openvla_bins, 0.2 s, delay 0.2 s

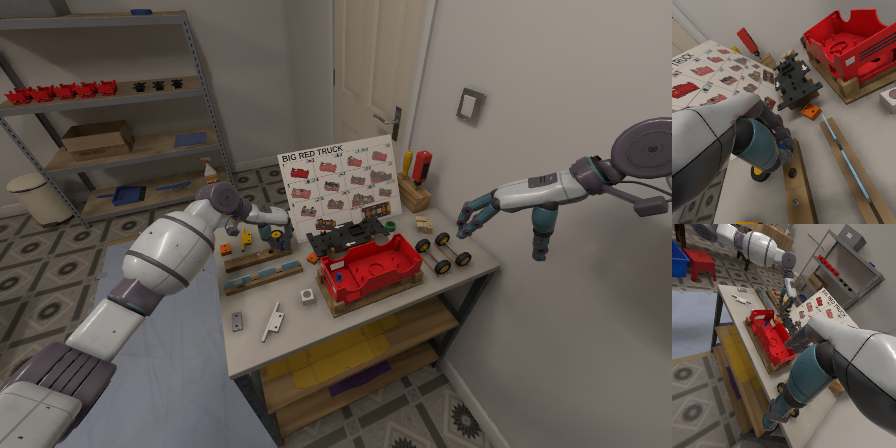R 338 35 556, 0 75 66, -87 -32 36, 119, tips 21 -14 152, 30 130 154, 6 130 154. L -178 62 869, 7 72 69, -86 39 -33, 0, tips 22 -48 152, 34 -68 155, 8 -66 154. Base. Camera 663, 0 -76 -66

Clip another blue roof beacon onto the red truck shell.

128 128 128 128 128 128 255 128 128 128 128 128 128 128 128 128 128 127 127 128 128 128 1 128 128 128 128 128 128 128 128 128 128 128 128
